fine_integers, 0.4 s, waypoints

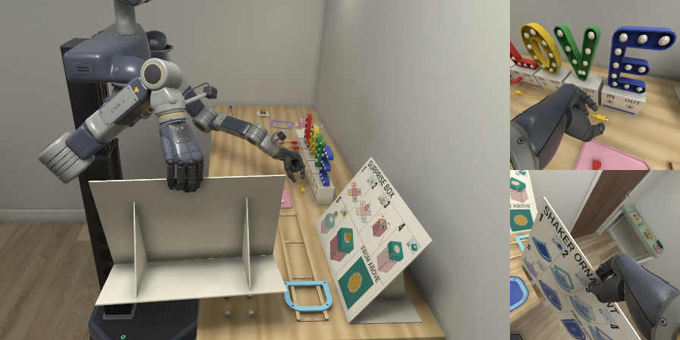R 266 -568 1221, -5 9 -99, 46 -88 -11, 0, tips 18 47 122, 20 59 125, 5 54 124, -12 48 119, -28 54 110. L 624 -11 923, 33 -45 -83, -80 -60 0, 15, tips 15 -25 125, 15 -68 125, 6 -44 75, -10 -40 66, -21 -39 59. Base. Camera 346 -1327 1667, 7 88 -47, 100 -6 4
26581,-56819,122095,-29504,-7248,423,0,1821,4662,12223,2009,5913,12547,481,5351,12443,-1164,4819,11940,-2798,5373,10958,62436,-1071,92261,24871,-12407,7497,1548,1485,-2530,12457,1541,-6788,12520,645,-4369,7469,-969,-4018,6593,-2116,-3885,5943,0,0,0

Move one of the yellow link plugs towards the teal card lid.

26563,-56812,122184,-29493,-7247,411,0,1116,7588,10397,1925,3129,11154,501,4337,11849,-1180,4624,11793,-2747,5319,10956,64745,-1197,87543,24866,-12398,7524,1560,1497,-2524,12459,1491,-6813,12523,640,-4364,7474,-971,-4022,6600,-2094,-3885,5951,-4,4,0
